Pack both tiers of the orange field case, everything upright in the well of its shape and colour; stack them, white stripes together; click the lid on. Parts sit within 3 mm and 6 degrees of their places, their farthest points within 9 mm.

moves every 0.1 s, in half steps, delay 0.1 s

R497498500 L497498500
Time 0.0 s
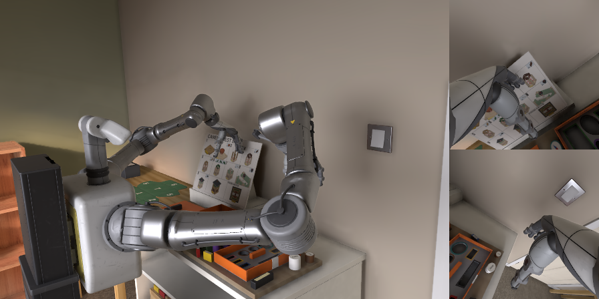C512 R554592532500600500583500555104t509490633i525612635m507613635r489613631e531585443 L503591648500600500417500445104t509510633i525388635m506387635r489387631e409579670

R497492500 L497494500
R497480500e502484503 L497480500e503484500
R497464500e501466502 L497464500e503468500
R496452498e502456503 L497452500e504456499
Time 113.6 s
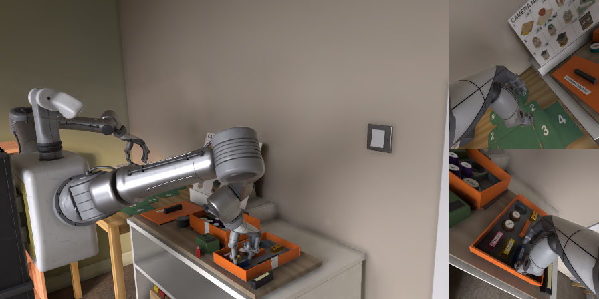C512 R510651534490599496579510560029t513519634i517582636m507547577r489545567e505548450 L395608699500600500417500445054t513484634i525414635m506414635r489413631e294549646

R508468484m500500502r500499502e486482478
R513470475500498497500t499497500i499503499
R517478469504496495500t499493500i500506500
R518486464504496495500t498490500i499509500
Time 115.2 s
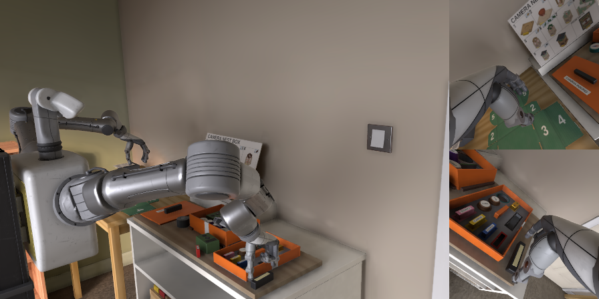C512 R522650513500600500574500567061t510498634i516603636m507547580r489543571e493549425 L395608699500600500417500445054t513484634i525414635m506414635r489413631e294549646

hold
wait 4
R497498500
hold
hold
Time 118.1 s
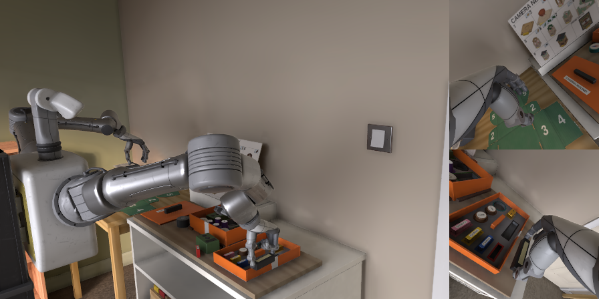C512 R525642520500600500576499565051t511504634i516596636m507547573r489543565e495546430 L395607698500600500417500445054t513484634i525414635m506414635r489413631e294549646

R529502584502504499500t500518500m500500497r500501497e543494596
R525516576502504499500t500518500m500500497r500501498
R515532549t500518500m500501498
R506540521t500518500m500501498r500502499
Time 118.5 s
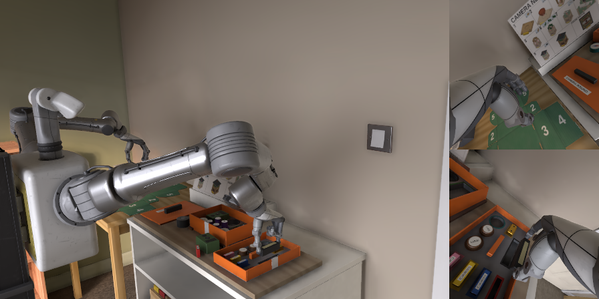C512 R531642538500600500579500562051t511504634i516596636m507547570r489545561e504544449 L395608699500600500417500445054t513484634i525414635m506414635r489413631e294549646

R502534503t500518500m500501499
R500522497t500518500
R499510496t500518500
R498504497t500518500
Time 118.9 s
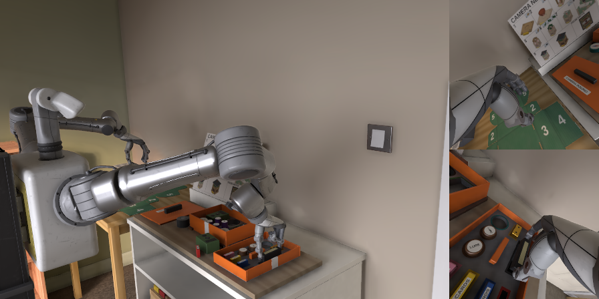C512 R532649542500600500579499562052t511504634i516596636m507548568r489547560e507548455 L395608699500600500417500445054t513484634i525414635m506414635r489413631e294549646

Rt500518500
Rt500518500
Rt500518500
Rt500518500
Rt500518500
Rt500518500
R500500497499502498500t500518499
Rt500518499
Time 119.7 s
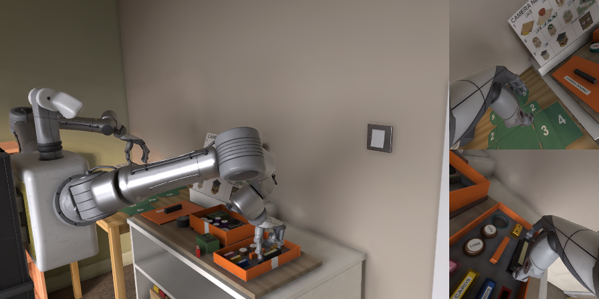C512 R532650541500600501579499562052t511504634i516596636m507548568r489547560e507549455 L395608699500600500417500445054t513484634i525414635m506414635r489413631e294549646

R499502496499502498500t500518500
R499506496t500518500
R499508498t500518500
R499508498t500518500
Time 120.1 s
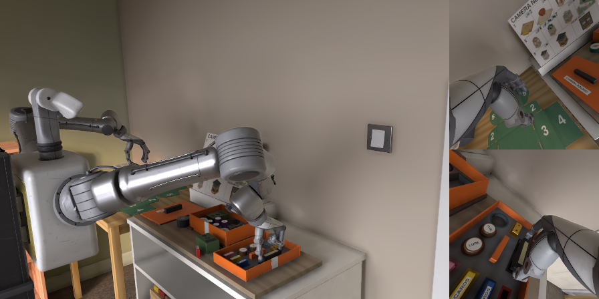C512 R532651541502600500580499560052t511504634i516596636m507548568r489547560e507549455 L395608699500600500417500445054t513484634i525414635m506414635r489413631e294549646

R499508498t500518500
Rt500518500
Rt500518500
Rt500518500
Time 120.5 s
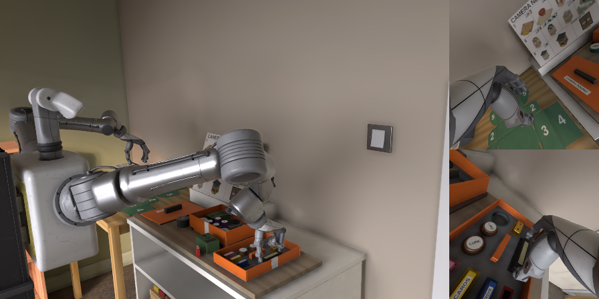C512 R532653541502600500580499560052t511504634i516596636m507548568r489547560e508550456 L395608699500600500417500445054t513484634i525414635m506414635r489413631e294549646

R499498498t500518500
Rt500518500 Lt500501500i500498500m500501500
Rt500518499 Lt499506501i498492501m499511497r499507498
Rt500518499 Lt497515501i495485501m499531477r499528486
Rt500518500 Lt496521500i494479500m500536456r500540465
Rt500518500 Lt497519499i494482498m501523457r501534450
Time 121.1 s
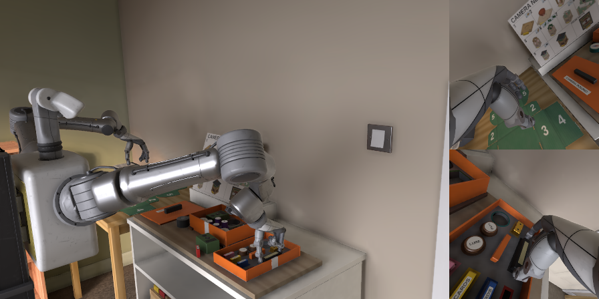C512 R532653541502600500580499560052t511504634i516596636m507548568r489547560e508550456 L395608699500600500417500445059t511495635i521402637m505437621r488433623e294549646

Rt500518500 Lm501509473r501514459
Rt500518500 Lm501501488r501503476
Rt500518500 Lt500501500m500501493
Rt500518500 Lr500500496
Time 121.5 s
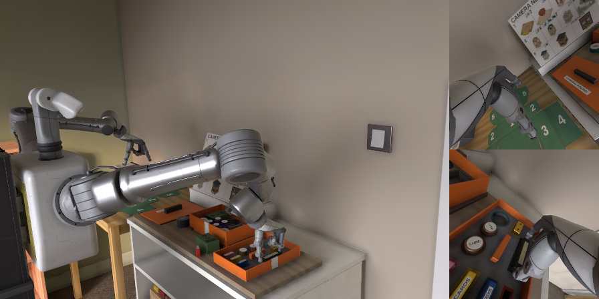C512 R532653541502600500580499560052t511504634i516596636m507548568r489547560e508550456 L395608699500600500417500445073t509510633i517388634m507453583r489457574e294549646

R499502498497500500500t500509500i501491500 Lt500497501i499503501r500500498
R497506500492500493500t500500499i500499500 Lt501494500i500507501
R497506500491500492500t500499500i500501500 Lt502491500i500510501
Lt502490500i500510500
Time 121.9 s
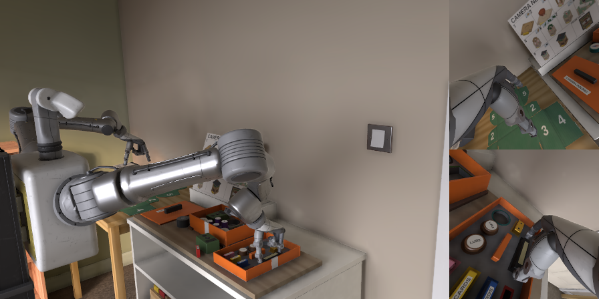C512 R532654541504600496580499561054t511503633i517597635m507548568r489547560e508550458 L395608699500600500417500445065t510505634i516394636m506453580r489457571e294549646

Rt500500501i500501500 Lt502490500i500510500
Rt500499500i500501500 Lt502490500i500510500
Rt500497500i500504500 L502500493t501494500i500504500
R499496498i500503500 L506504488t500491500i500508500m500500499r500500499
